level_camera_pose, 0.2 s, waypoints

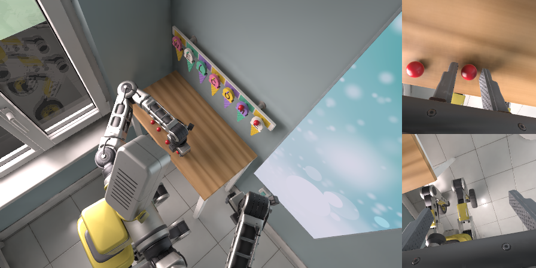R 198 891 121, 0 100 0, 54 0 -84, 110. L -14 1159 454, 0 100 0, 64 0 -77, 33. Base. Camera 1178, 7 90 43, 100 -8 0
R550723280500600500554500416110 L496790363500600500564500423033 B500500500

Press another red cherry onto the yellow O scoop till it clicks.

L496791363500600500564500423033
